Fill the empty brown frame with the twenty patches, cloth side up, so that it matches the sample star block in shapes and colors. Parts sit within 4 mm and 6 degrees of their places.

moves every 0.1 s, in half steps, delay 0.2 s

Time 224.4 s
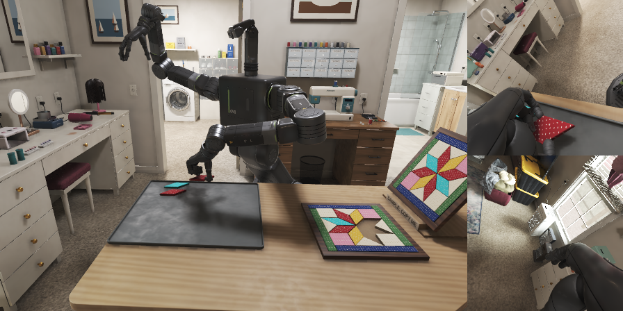C521 R391512591500600500433500426096t515488623i521606624m504606625r487607622l472604602e405526654 L475618497500600500574500433021t516478607i517429607m506456565r490459559l478459553e569555466

L601494442501466498500
L601498442501466498500
L601500442503466499500
L599500442503466499500
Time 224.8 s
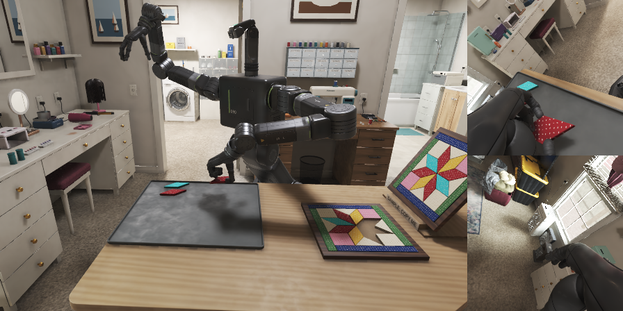C521 R391512591500600500433500425096t515488623i521606624m504606625r487607622l472604602e405526654 L496616485500600502588500453021t516478607i517429607m506456565r490459558l478459552e594553473

L599500442501466498500
L600500440501464498500
L600500440503464499500
L600498440503466499500
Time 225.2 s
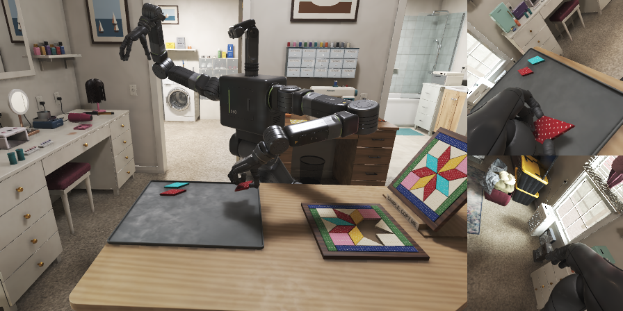C521 R391511591500600500433500425096t515488623i521606624m504606625r487607622l472604602e405526654 L516616474500600503597500476021t516478607i517429607m506456565r490459558l478459552e613551486

L599500442503466499500
L600500440503466499500e549496556
L599500442503466499500
L599498442501466498500
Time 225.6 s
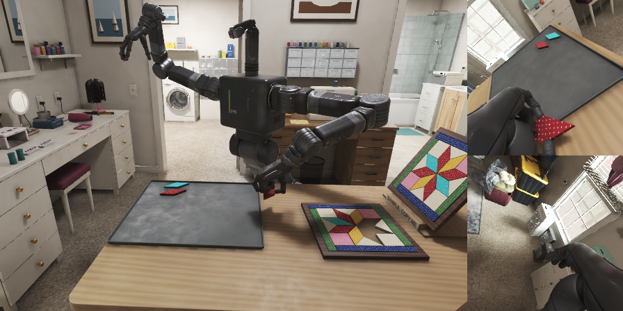C521 R391511591500600500433500425096t515488623i521606624m504606625r487607622l472604602e405526654 L540616460499600505600500504021t517478607i517429607m506456565r490459558l478459552e625549498

L599500442501466498500
L597500441500466500500
L597500441502466501500
L597500441503466499500e515506526
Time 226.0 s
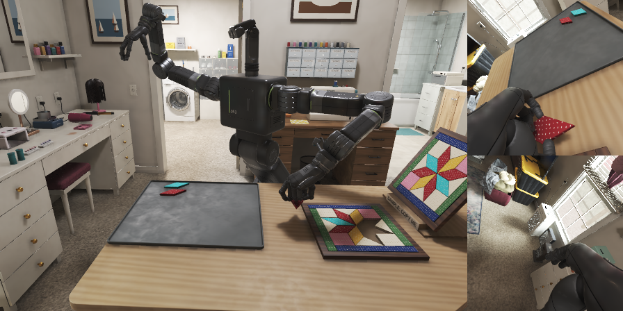C521 R391511591500600500433500426096t515488623i521606624m504606625r487607622l472604602e405526654 L560616448498600505596500528021t517478607i517429607m506456565r490459558l478459552e631548508

L597500441503466499500e509506518
L597500441500464500500
L599506442500464500500
L594512444500466500500
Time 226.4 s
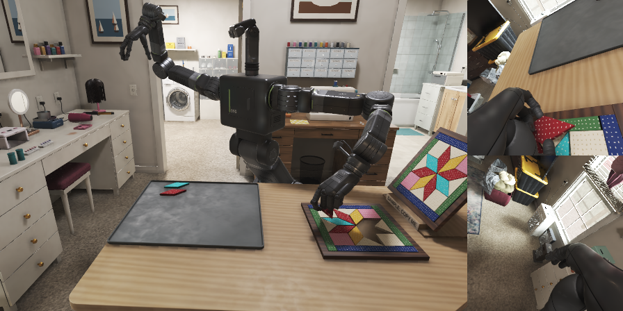C521 R392511591500600500433500426096t515488623i521606624m504606625r487607622l472604602e405526655 L578616437496600506588500548021t517478607i517429607m506456565r490459558l478459552e633549511

L581522451503472499500
L563528462501478498500
L540532473500484500500
L522528484
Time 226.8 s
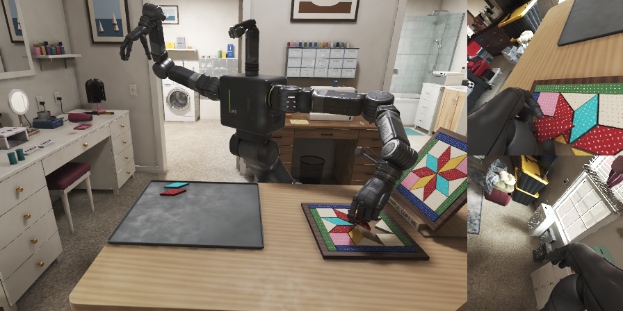C521 R392511591500600500433500425096t515488623i521606624m504606625r487607622l472604602e405526654 L598621426494600507573500568021t517478607i517429607m506456565r490459558l478459552e632550509

hold
L501502498499500497500
hold
L497498501
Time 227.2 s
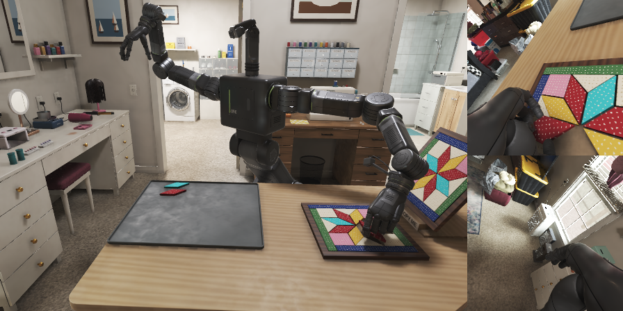C521 R392511591500600500433500425096t515488623i521606624m504606625r487607622l472604602e405526654 L601624424494600506571500570021t517478607i517429607m506456565r490459558l478459552e631550508

L496500501497498497500
L493502502492496491500
L491504503490496491500
L493508502
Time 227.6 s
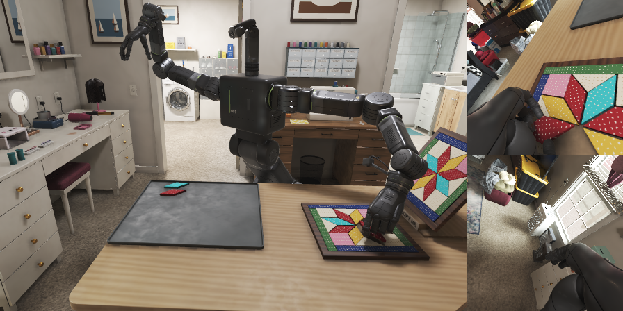C521 R392511591500600500433500426096t515488623i521606624m504606625r487607622l472604602e405526654 L601625424497600504570500572021t517478607i517429607m506456565r490459558l478459552e632550509

L498510499
L498508499
L498506499
L499504497
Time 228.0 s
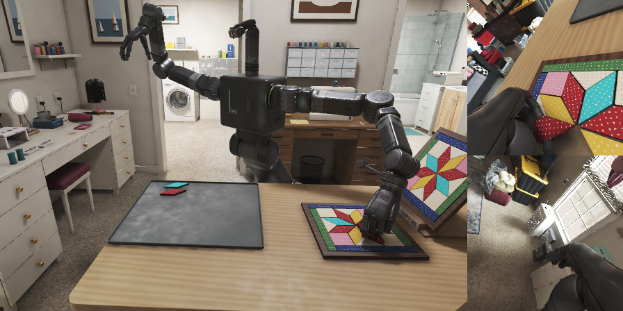C521 R392511591500600500433500426096t515488623i521606624m504606625r487607622l472604602e405526654 L601627424499600501569500572021t517478607i517429607m506456565r490459558l478459552e632550509

L499502497500502500500
hold
L498500499t500498499i500502500
Lt499500500i500501500
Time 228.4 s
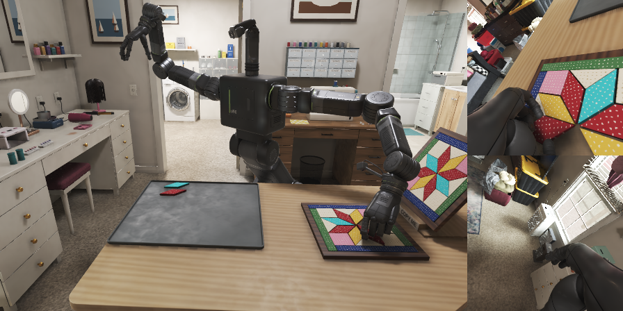C521 R392511591500600500433500425096t515488623i521606624m504606625r487607622l472604602e405526654 L601628424499600501570500572021t517478607i517429607m506456565r490459558l478459552e632550509

Lt500501500i500499500
Lt500502500i500498500
hold
Lt500501500
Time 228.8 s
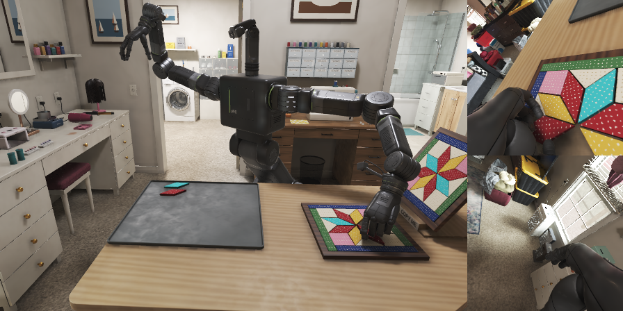C521 R392511591500600500433500425096t515488623i521606624m504606625r487607622l472604602e405526654 L601628424499600501570500571023t516480607i517428607m506456565r490459558l478459552e632550509

hold
Li500498501
hold
Li499498501
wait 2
L498490499
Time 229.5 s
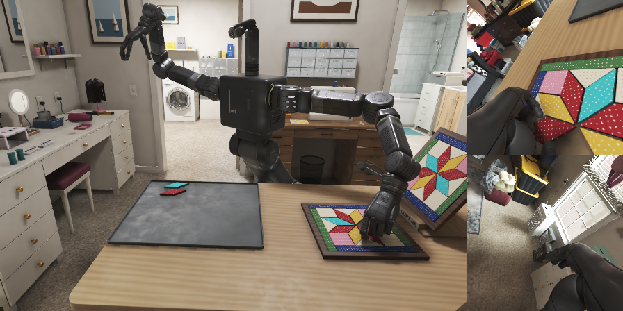C521 R392511591500600500433500426096t515488623i521606624m504606625r487607622l472604602e405526654 L601628424499600501570500571024t516481607i517427607m506456565r490459558l478459552e632550509

L496480499t500501500i499497501
L489468503500502500500m500500502r500500502l500500502
L475458511500506500500i500499500m500501505
L451456522500514500500m500500506r500501506l501501505
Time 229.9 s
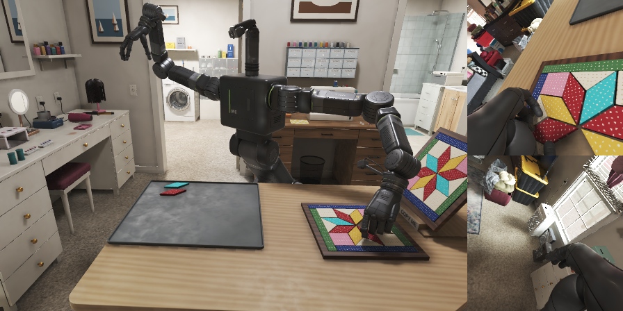C521 R392511591500600500433500426096t515488623i521606624m504606625r487607622l472604602e405526654 L600624424499600501570500571026t516481607i516424608m506456565r490459558l478459552e632549510

L431462532501520498500m500500506
L411474540501526498500m500500504r500501505l500500503
L401484546500528500500m500500503l500500502
L396492548502530501500e496502492
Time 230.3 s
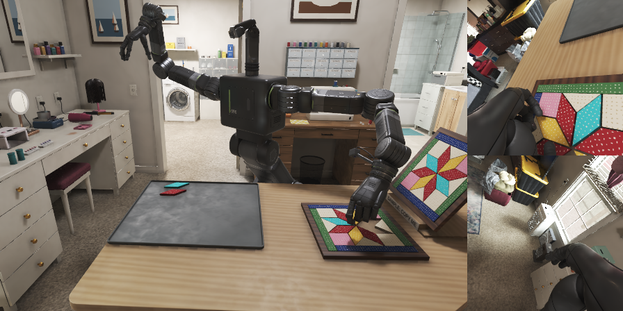C521 R392511591500600500433500426096t515488623i521606624m504606625r487607622l472604602e405526654 L585617432500600501581500559026t516482607i516424608m506456573r490460565l479460557e633547512

L396496548502530501500m500500501e491506482
L395498550500530500500l500501501e488506477
L398498549500530500500
L396500548500530500500
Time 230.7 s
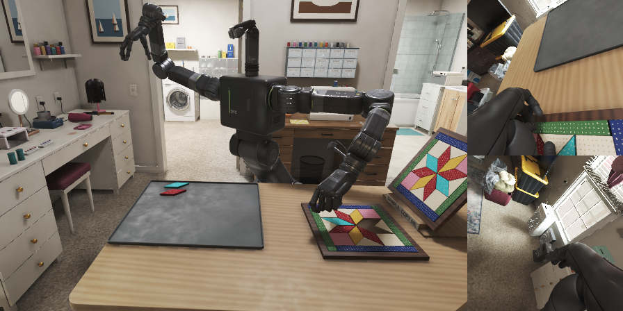C521 R391511591500600500433500425096t515488623i521606624m504606625r487607622l472604602e405526654 L567616441500600501590499543026t516482607i516424608m506456574r490460566l479460559e632547509

L397502551500530500500
L398498549499530502500
L398498549501530503500
L396500548502530501500
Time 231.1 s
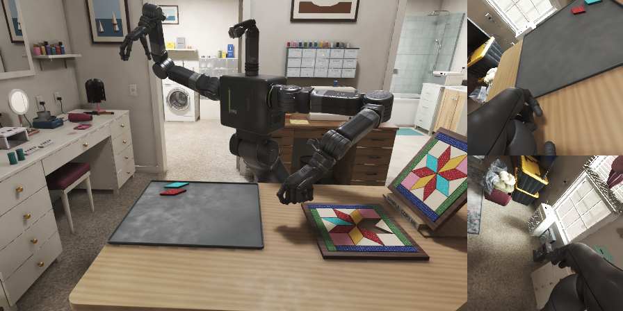C521 R391511591500600500433500426096t515488623i521606624m504606625r487607622l472604602e405526655 L546616451500600501597500523026t516482607i516424608m506456574r490460566l478461559e627548501

L396500548500530500500
L398498549500530500500
L398500549500530500500
L397500551500530500500
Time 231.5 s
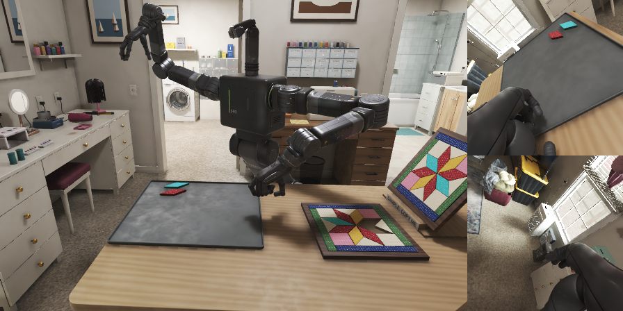C521 R391511591500600500433500426096t515488623i521606624m504606625r487607622l472604602e405526654 L525616461501600501600499502026t516482607i516424608m506456574r490460566l478461559e617550489

L398500549499530502500
L400498549499530502500e415510445
L400498549500528500500e408506447
L398498549500528500500e402504451
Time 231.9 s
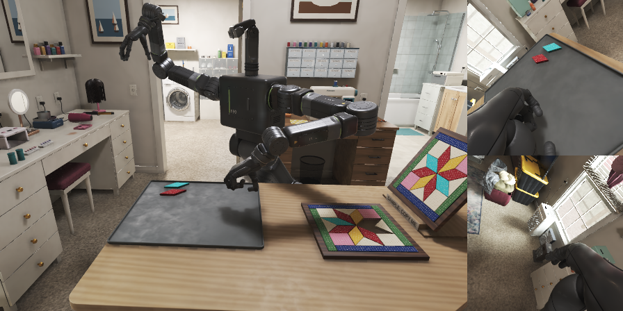C521 R391511591500600500433500426096t515488623i521606624m504606625r487607622l472604602e405526655 L504616472500600501598500480026t516482607i516424608m506456574r490460566l478461559e601554477

L400500548500530500500
L398498549499530502500
L399498551499530502500
L399498551499530502500
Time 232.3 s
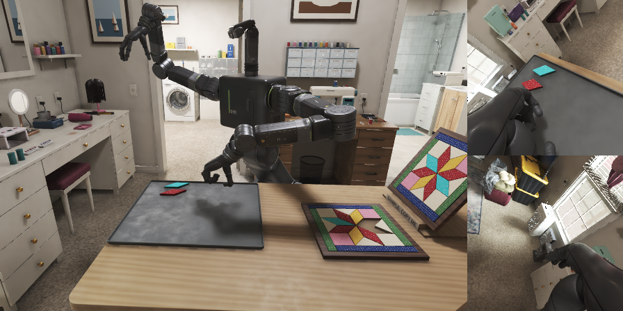C521 R391512591500600500433500426096t515488623i521606624m504606625r487607622l472604602e405526654 L480616483501600500590499457026t516482607i516424608m506456574r490460566l478461559e579556468

L402500550499530502500e383510491
L402504548500530500500e382508500
L402506548499528502500e381514510
L412516545499526502500e393520518
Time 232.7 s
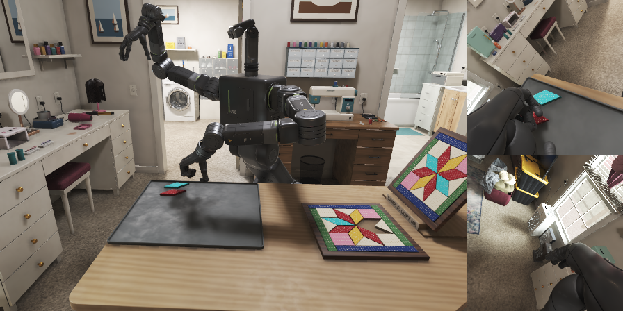C521 R391512591500600500433500426096t515488623i521606624m504606625r487607622l472604602e405526654 L459617493501600500579499439026t516482607i516424608m506456574r490460566l478461559e555558466

L424522538499522502500
L447530527499516502500
L469532517499510502500
L487520506
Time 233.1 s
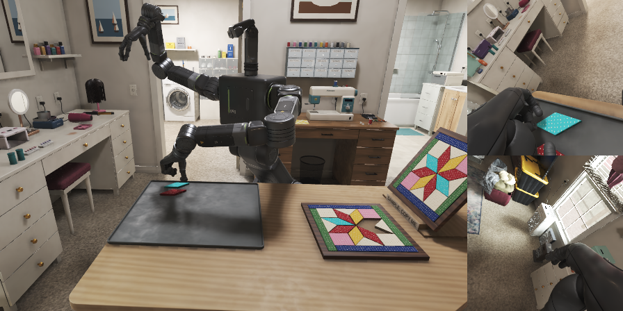C521 R390512591500600500433500426096t515488623i521606624m504606625r487607622l472604602e405526655 L445621500501600500570499429026t516482607i516424608m506456574r490460566l478461559e535562470

L499506502
hold
L504498499500500500500
hold
